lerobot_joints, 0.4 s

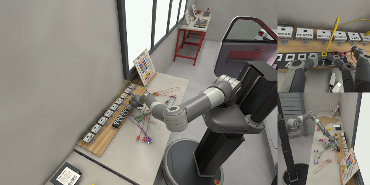R joints -40 89 -62 113 141 41 -5, 657 -231 68, 56 -45 -70, -49 -86 15, 11, tips 0 -18 175, 30 96 176, 0 17 178, -30 95 176. Torso joints 890. Base. Camera 528 639 951, 4 -76 -65, -100 -4 -1
{"j1.pos": -40.1, "j2.pos": 89.5, "j3.pos": -61.7, "j4.pos": 113.5, "j5.pos": 140.6, "j6.pos": 40.9, "j7.pos": -4.6, "grip.pos": 7, "thumb_x.pos": 0.0, "thumb_y.pos": -17.6, "thumb_z.pos": 174.6, "index_x.pos": 30.3, "index_y.pos": 95.8, "index_z.pos": 175.7, "middle_x.pos": 0.0, "middle_y.pos": 16.9, "middle_z.pos": 177.5, "ring_x.pos": -30.3, "ring_y.pos": 94.9, "ring_z.pos": 175.9, "t1.pos": 889.6, "forward.pos": 0.0, "left.pos": 0.0, "turn_left.pos": 0.0}

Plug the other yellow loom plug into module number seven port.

{"j1.pos": -39.9, "j2.pos": 89.4, "j3.pos": -61.6, "j4.pos": 113.4, "j5.pos": 140.4, "j6.pos": 40.9, "j7.pos": -4.5, "grip.pos": 13, "thumb_x.pos": 0.0, "thumb_y.pos": -23.5, "thumb_z.pos": 176.0, "index_x.pos": 30.3, "index_y.pos": 121.7, "index_z.pos": 159.3, "middle_x.pos": 0.0, "middle_y.pos": 20.5, "middle_z.pos": 177.7, "ring_x.pos": -30.3, "ring_y.pos": 120.5, "ring_z.pos": 160.2, "t1.pos": 889.8, "forward.pos": -0.1, "left.pos": 0.0, "turn_left.pos": 0.0}
